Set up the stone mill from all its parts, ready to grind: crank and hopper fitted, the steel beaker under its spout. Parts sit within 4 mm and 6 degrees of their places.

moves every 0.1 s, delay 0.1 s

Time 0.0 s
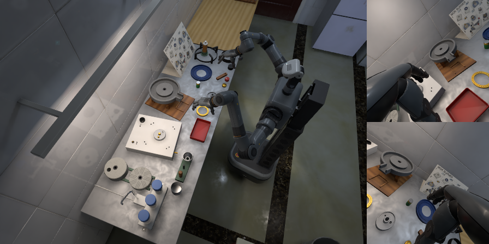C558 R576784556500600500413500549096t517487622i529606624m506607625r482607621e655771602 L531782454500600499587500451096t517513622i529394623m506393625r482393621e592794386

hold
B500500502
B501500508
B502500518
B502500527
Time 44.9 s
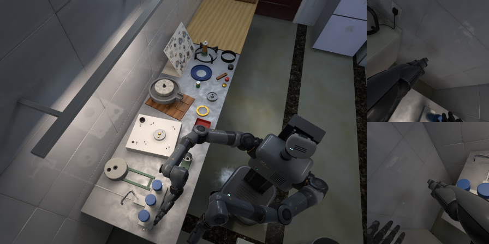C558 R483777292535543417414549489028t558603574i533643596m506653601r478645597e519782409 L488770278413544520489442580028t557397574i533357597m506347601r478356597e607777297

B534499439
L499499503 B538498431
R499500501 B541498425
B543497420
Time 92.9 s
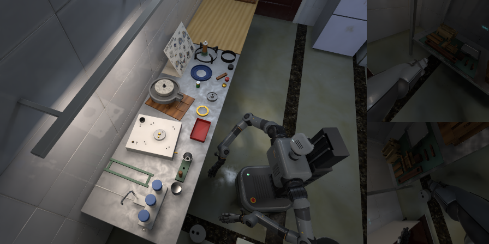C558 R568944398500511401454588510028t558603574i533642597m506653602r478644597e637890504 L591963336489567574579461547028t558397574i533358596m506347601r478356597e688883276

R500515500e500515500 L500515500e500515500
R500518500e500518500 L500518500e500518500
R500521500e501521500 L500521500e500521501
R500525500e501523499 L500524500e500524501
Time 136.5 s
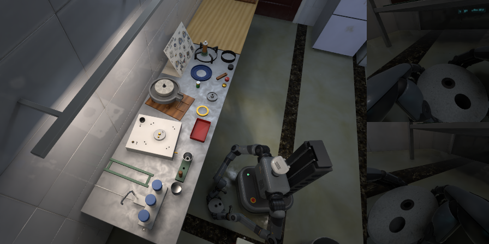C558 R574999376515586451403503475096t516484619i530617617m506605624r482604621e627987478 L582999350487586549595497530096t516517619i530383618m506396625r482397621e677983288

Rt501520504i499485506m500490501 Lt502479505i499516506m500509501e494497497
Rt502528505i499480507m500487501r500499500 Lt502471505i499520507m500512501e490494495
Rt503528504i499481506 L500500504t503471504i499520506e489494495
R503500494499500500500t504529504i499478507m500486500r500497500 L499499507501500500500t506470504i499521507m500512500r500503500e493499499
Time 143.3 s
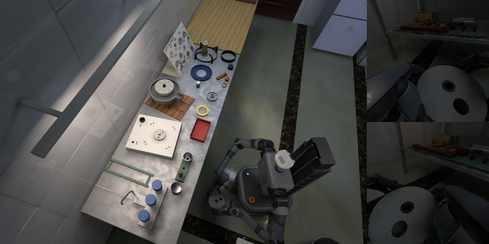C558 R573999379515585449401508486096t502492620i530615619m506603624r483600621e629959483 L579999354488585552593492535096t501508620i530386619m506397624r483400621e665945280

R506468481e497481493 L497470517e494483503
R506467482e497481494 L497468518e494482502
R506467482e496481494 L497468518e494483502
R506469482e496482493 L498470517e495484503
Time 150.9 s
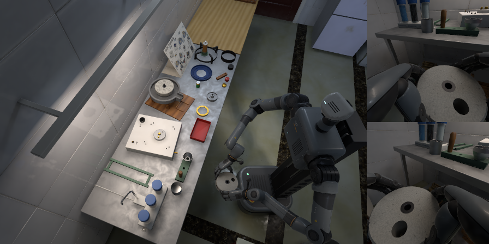C558 R572881379515585449401509486096t501492620i530615619m506603624r483600621e630814483 L578879354488585552593492535096t501508620i530386619m506397624r483400621e665801280

R507487482497497501500
hold
hold
R507483483497498501500 L498485519
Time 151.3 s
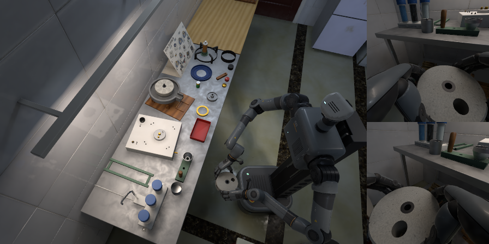C558 R572880379515585449401509486096t501492620i530615619m506603624r483600621e630814483 L578879354488585552593492535096t501508620i530386619m506397624r483400621e665801280

R506478484497499501500 L496480520503504502500
R505472487497500501500 L494473522503506502500
R504466488497500501500 L493468524502507501500
R503461489497501501500 L492462525502507501500
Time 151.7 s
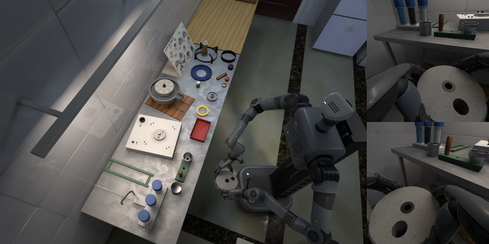C558 R571874380513585449401509490096t501492620i530615619m506603624r483600621e630813485 L576873356490585552595492532096t500508620i530386619m506397624r483400621e662797278

R502458490496502501500 L491459526502507502500
R500457490496501501500 L490459526503508502500t515475504i498522507e477484496
R499458489497501502500 L489459525503508502500
R497458488497501502500 L488459525502507501500
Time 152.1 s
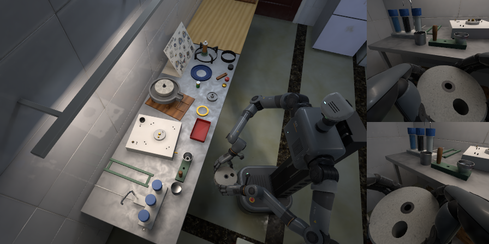C558 R568861383509585448400508497096t501492620i530615619m506603624r483600621e630810489 L572860359493585553596492526096t500507620i530385619m506397624r483400621e655789275

R495458488497500501500 L487459524502507501500
R494458488497499501500 L487460524503507502500
R493459488497499501500 L487461524503507502500
R492460488497499501500e487493493 L486461524
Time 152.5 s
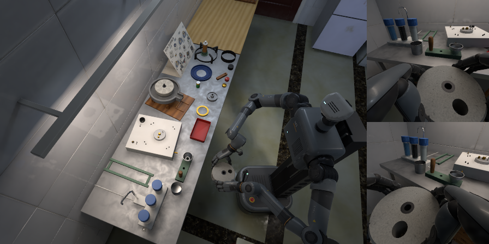C558 R563849385507585447400509502096t501492620i530615619m506603624r483600621e626806490 L565848361496584553597492521096t499507620i530385619m506397624r483400621e649782274

R491460487497499502500 L485461524502506502500
R491461487t515526504i499478506 L485462523502507502500
R490461487497498501500 L486462523502507502500e478485505
R490460486497498502500 L485462523502506502500
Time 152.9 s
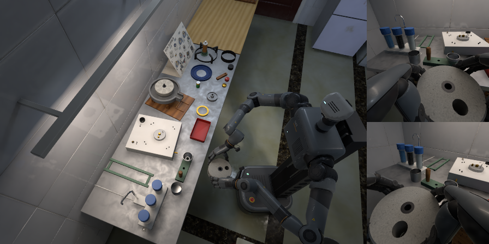C558 R555837387505585447401509506096t500493620i530615618m506604623r483600621e622802489 L557836362497584553598492518096t499506620i530385619m506396624r483400621e642775275

R490461487497498502500 L486463523502506502500
R490460487497498502500 L486462523503506502500
R490461487497498502500 L486462523503507501500
R489461487497498502500 L487462523
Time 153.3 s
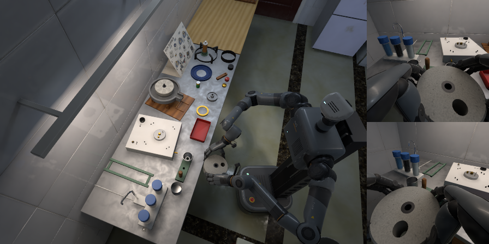C558 R548826389503584447401509509096t500493620i530616618m506605623r483600621e616797488 L548824364499584554599491515096t499506620i530385619m506396624r483400621e636769276

R489461487498498502500e484490488 L487463523502506502500
R490460487498498502500 L487463524502507502500
R490460487497498502500 L487462524502507502500
R490462487497498503500 L489463523502506502500
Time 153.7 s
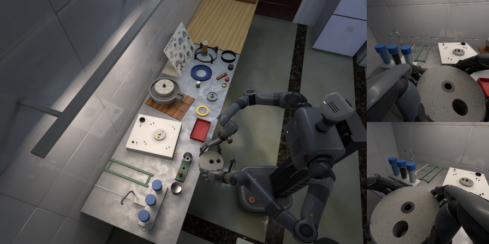C558 R540814390501585447401509513096t500494620i530616618m506605623r483600621e612793486 L540813365501584554599491512096t499506620i530385619m506396624r483400621e630764279

R491463487 L490465523502506502500
R494466486498497502500 L492469523502506502500e483490511
R496470486498497502500 L495473522502506502500e485490510
R499475485 L499477521e487495509
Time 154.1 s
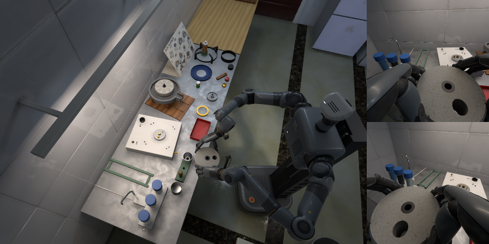C558 R534805391500585447402509515096t500494620i530616618m506605623r483600621e608788484 L533804366502584554599491509096t499506620i530385619m506396624r483400621e626760282

R502479484 L502481521e489499508
L505485521502505502500e492499506
R507486484 Le492501506
R508487484497496502500
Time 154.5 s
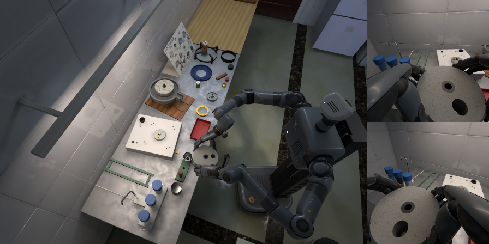C558 R532802391500585447402509515096t500494620i530616618m506605623r483600621e607787483 L532802367502584554599491509096t499506620i530385619m506396624r483400621e624759282

hold
R507488483
R507488483 B503500495
B509500486
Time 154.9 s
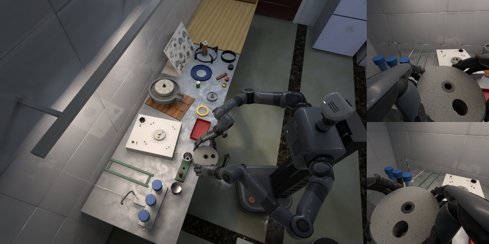C558 R532802392499584446402509515096t500494620i530616618m506605623r483600621e607787484 L531801367502584554599492509096t499506620i530385619m506396624r483400621e624760283

R506488484498496502500 B515500474
R504490486 B520499463
R504490487 L505492524 B526499453
B531498446
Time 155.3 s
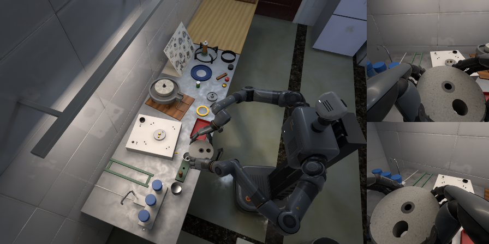C558 R524802408494585447404509526096t500494620i530616618m506605623r483600621e607787492 L521802383508584554600492499096t499506620i530385619m506396624r483400621e604760290

R505488486 B535498440
L510490520502505501500 B539497434
R504488484498496503500 B543497429
L511490520 B545497425
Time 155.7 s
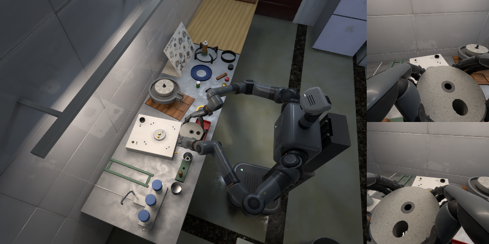C558 R513802442483585449411509544096t500494620i530616618m506605623r483600621e611787508 L504801418519584551597491478096t499506620i530385619m506396624r483400621e567760311

L512490520502505501500 B546496423
B547496420
B547496421
B546496424
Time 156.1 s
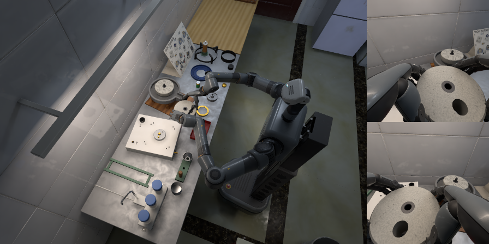C558 R508803486471584455424509565096t500494620i530616618m506605623r483600621e620787525 L494802465531584544589491455096t499506620i530385619m506396624r483400621e529760345

B544496427
L519489511 B542497432
B539497438
L520489508 B535498443
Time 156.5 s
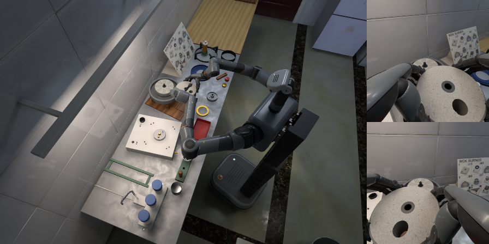C558 R513803525462584462440509580096t500494620i530616618m506605623r483600621e631787539 L495802508539584537577491437096t499506620i530385619m506396624r483400621e503760382

B531498449
R494486481 B526498458
B520499467
L520489504 B514499478
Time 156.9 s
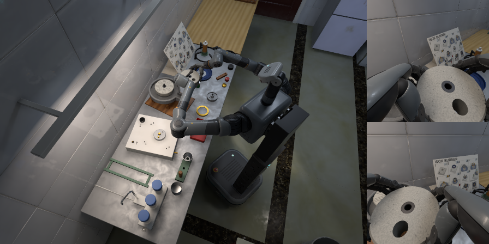C558 R521803549457584467452509587096t500494620i530616618m506605623r483600621e639787546 L500802534544584531568491427096t499506620i530385619m506396624r483400621e491760408

R490486480 B508499487
L519489501
hold
R491487482
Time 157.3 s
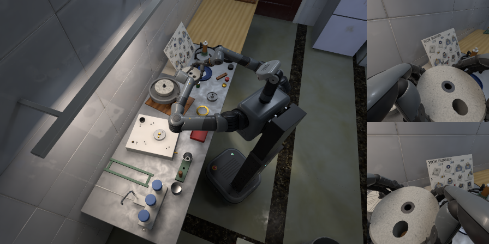C558 R521802551457584468453509588096t500494620i530616618m506605623r483600621e640787547 L501802537545584530567491426096t499506620i530385619m506396624r483400621e490760412

hold
hold
hold
hold
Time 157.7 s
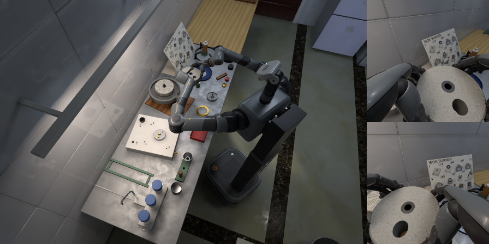C558 R521803551457584468453509588096t500494620i530616618m506605623r483600621e640787547 L501802537545584530566491426096t499506620i530385619m506396624r483400621e490760412

L521489505
hold
hold
R487488484 L516490506 B500500500
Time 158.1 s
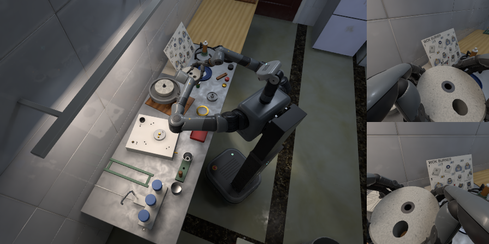C558 R522802551457584469454509588096t500494620i530616618m506605623r483600621e640787547 L501802537545584530566491426096t499506620i530385619m506396624r483400621e490760413

R481488483501497503500 L510490505503506499500
R473488481501498503500 L501491504503507499500
R466489480500498503500 L494491503503507499500
R461489480500499503500 L489491502502508499500
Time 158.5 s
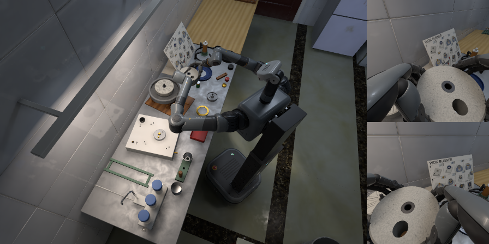C558 R515803550456584469456509589096t500494620i530616618m506605623r483600621e633785546 L494802536546584529564491424096t499506620i530385619m506396624r483400621e490759412

R459489480501500503500 L487491503502509500500
R459488480501500503500e460493488 L486491503503509500500
R459488480501500503500 L487491503503508500500
R458488480501500503500 L487491503503508500500
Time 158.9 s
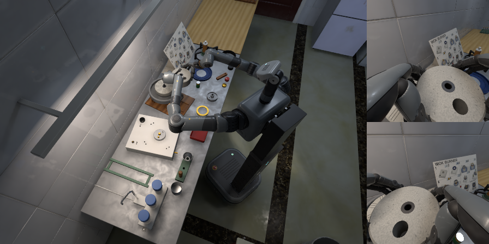C558 R500803548455585472460509591096t499494620i530616618m506604623r483600621e619783542 L479802534547584527560491421096t500506620i530385619m506396624r483400621e490759412

R458488480501500503500 L486491503502509499500
R459488481501501503500 L486491504502509499500
R459489481501501503500 L487491504503509500500
R460489481501500503500e463477479 L488491504503509500500
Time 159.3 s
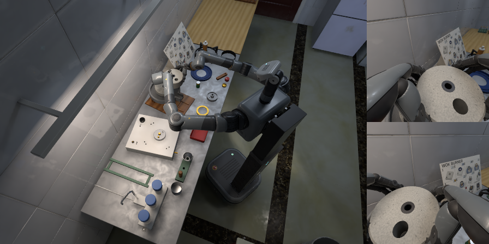C558 R486804546453585475465509593096t499494620i530615618m506604623r483600621e606778536 L464803533549584524555491417096t500505621i530384619m506395624r483400621e490761417

R461488481501500503500e464471478 L490491504502508500500
R465487482500500503500e467470477 L494490505502508500500
R471486483500500503500e472474477 L500490505503508499500
R478486485501500503500e476479479 L506490506503508499500
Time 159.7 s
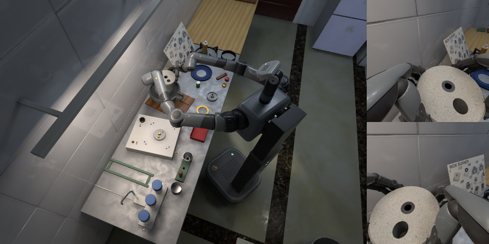C558 R473804544452585476469509595096t498494620i530615618m506604623r483600621e595768528 L451803531550584522552491415096t501505621i530384619m506395624r483400621e490762424

R483486486e482484482 L512490507
L518490507
hold
hold
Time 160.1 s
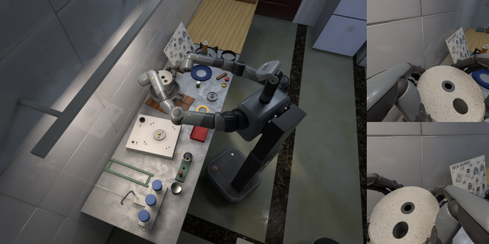C558 R471804543452585478470508595096t498494620i530615618m506604624r483600621e592765526 L448803531550584521551492415096t501505621i530384619m506395624r483400621e491763427

R493487488
hold
hold
R493488487500498502500 L522492508
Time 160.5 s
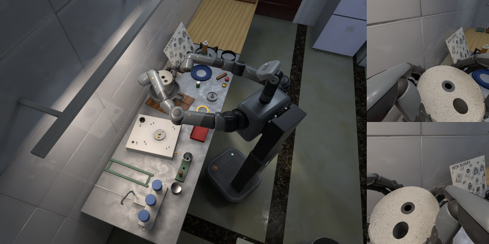C558 R471804543451585478470508595096t498494620i530615618m506604624r483600621e592765526 L448803531550584521551492415096t501505621i530384619m506395624r483400621e491763427

R494488487 L522493508502506498500
R494489487 L522493509
R494489488500498502500 L522493509
R493489487 L522493509
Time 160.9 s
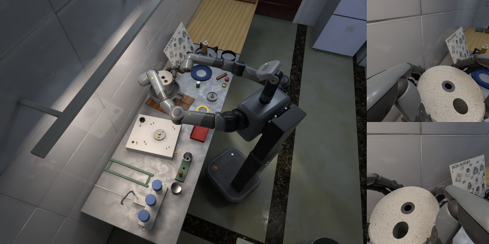C558 R471805544452585478471508595096t498494620i530615618m506604624r483600621e592765525 L448804531551584521551491414096t501505621i530384619m506395624r483400621e491763428

R493489486500497501500 L521493508502505498500
R493489486 L521493508
L522493509
R494489486500497502500 L522493509502505498500
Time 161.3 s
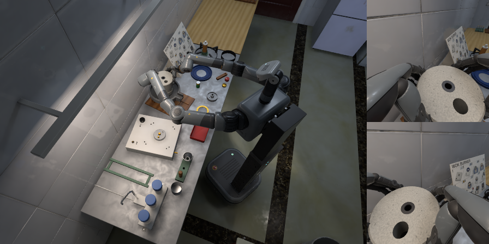C558 R471806544453586478471509595096t498494620i530615618m506604623r483600621e591765525 L448806531552583521551490414096t501505621i530384619m506395624r483400621e491764429

R494489486 L522493509
R493490486500498502500 L521493509
R493491485 L521494509503506499500
R493491485 L521495509
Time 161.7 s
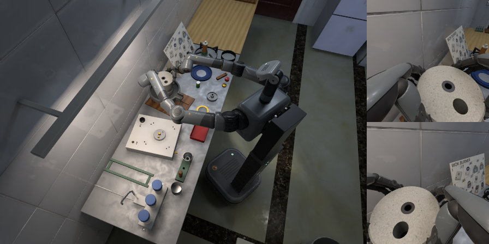C558 R471807544454586478472510595096t498494620i530615618m506604623r483600621e591765524 L448807532553583520550490414096t500505621i530384619m506395624r483400621e492764430

R493491485500498502500 L521495509
R493491485 L521494509502506499500
R494491485 L521494509
R494490486500498503500 L521493509
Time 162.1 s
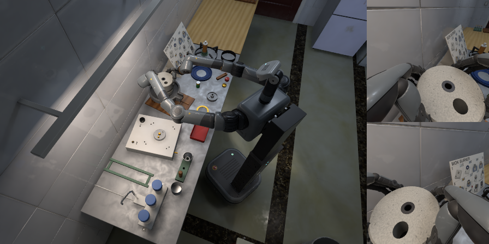C558 R471809544454586478473510596096t498494620i530615618m506604624r483600621e591766524 L448809532553582519549489413096t500505621i530384619m506395624r483400621e492765432

R493489485 L521492509503506499500
R493489485 L521492508
R493488485500498503500
R493488485 L521491509502506499500
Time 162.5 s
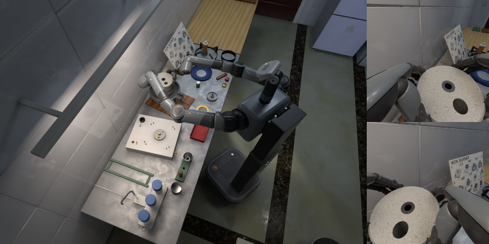C558 R471810543453586479474509596096t498494620i530615618m506604624r483600621e591766524 L448810532553582519548489413096t500505621i530384619m506395624r483400621e492766432

R493488486 L521491509
R493488486500498502500
R493488486 L521491509502506499500
L521491508
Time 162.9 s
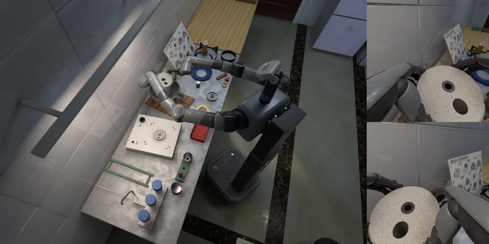C558 R471810543454586479475510596096t498494620i530615618m506604624r483600621e590766523 L448810532554582518546489412096t500505621i530384619m506395624r483400621e493766434

R493488486500498503500 L521491508
L521491508503506499500
R493488486
R493488486500498503500 L521491509
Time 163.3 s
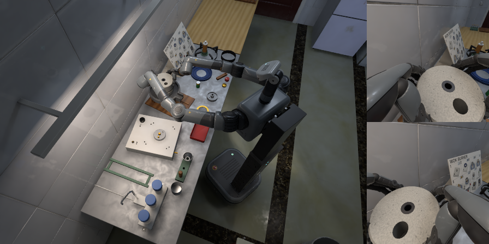C558 R471811543453586480476510597096t498494620i530615618m506604624r483600621e590766523 L448811532554582518545489412096t500505621i530384619m506395624r483400621e493766435

L521491509502506499500
R493488486500498503500
R493488486 L521491509503506499500
R493488486500498502500
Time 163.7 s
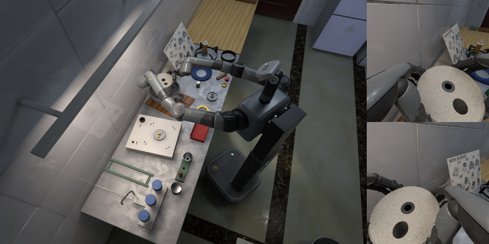C558 R471811543453586481478510597096t498494620i530615618m506604623r483600621e590766523 L448811532554582517544489411096t500505621i530384619m506395624r483400621e494766436

L521491508502506499500
R492488486500498503500 L521491508
R493488486
R493488486500498503500 L521491508503506499500
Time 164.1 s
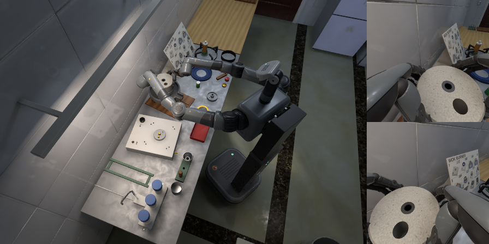C558 R471812543453586481479510597096t498494620i530615618m506604624r483600621e590766522 L448812532554582516543489411096t500505621i530384619m506395624r483400621e494766437

L521492508
R492488487 L521492509502506499500
R493488487500498502500
R493488486 L521491509502506499500
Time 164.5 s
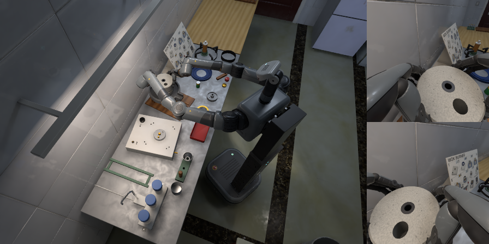C558 R471812543453586482480510598096t498494620i530615618m506604624r483600621e589766522 L448812533555582516542489410096t500505621i530384619m506395624r483400621e494766439

R492488486500498503500e494490492 L521491508
L521491508503506499500
R492487487501498503500
L521491508502506499500
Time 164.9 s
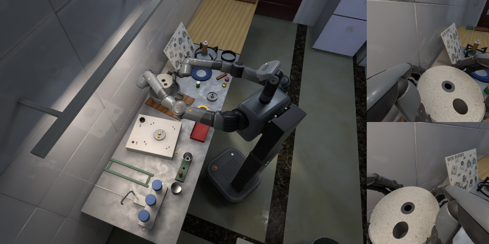C558 R471813542452586483482509598096t497494620i530615618m506604624r483600621e589765522 L448812533555582515541490409096t500505621i530384619m506395624r483400621e495766440

R493488487500498503500 L521492509502507499500
R493489487
R492490487500498502500 L521493508
R492490487 L520494507502506499500
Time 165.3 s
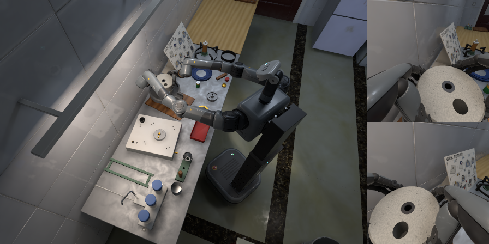C558 R471813542452586483483510598096t497495620i530615618m506604624r483600621e589765521 L448813533555582514540489409096t500505621i530384619m506395624r483400621e495766442

R493491487 L520495507
R494493488 L520497508
R494495488 L519500508
R493496488 L519500507
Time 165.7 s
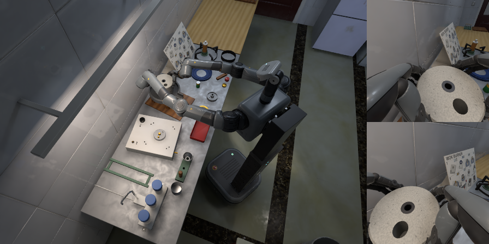C558 R472814542452586484483509598096t499494620i530615618m506604623r483600621e589765521 L448814533555582514539490408096t500505621i530384619m506395624r483400621e497766444

R493496488500498502500
hold
hold
R494497491t510518504i499484506m500488501 L515500506t509483504i499518506m500512501
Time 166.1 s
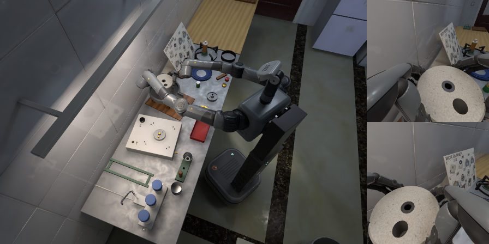C558 R472814542451586484483509598096t499494620i530615618m506604623r483600621e589765522 L448814533555582514539490408096t500505621i530384619m506395624r483400621e497766444

R496498493500498501500t504506502i500495502m500496500 L512500504501503499500t504494502i500506503m500504501
R498499495500499500500t500499500i500501500m500501500r500501500 L509500503500502499500t500501500i500499500m500499500r500499500
R500500496500500500500i500501499m500501500r500502500 L505501501500501500500t500501500i500498499m500498500r500498500
R501500498t500498500i500501499m500501501r500503500 L502501500t501502500i500499499m500498500r500497500
